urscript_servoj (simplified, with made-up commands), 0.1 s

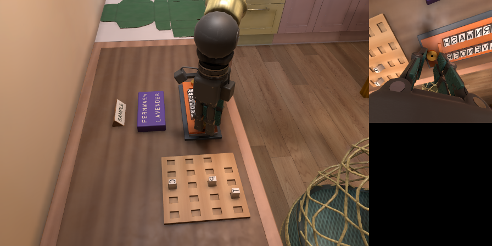R joints 110 18 66 106 -76 -69 -79, 652 90 60, 1 0 -100, -34 -94 0, 27. Torso joints 527. Camera 630 606 555, 11 -71 -70, -99 -16 1
servoj([1.9238, 0.3142, 1.1540, 1.8557, -1.3200, -1.1974, -1.3757])
rq_move(193)
set_torso([0.527])

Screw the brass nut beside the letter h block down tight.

servoj([1.8964, 0.3384, 1.1856, 1.8648, -1.3446, -1.2264, -1.8202])
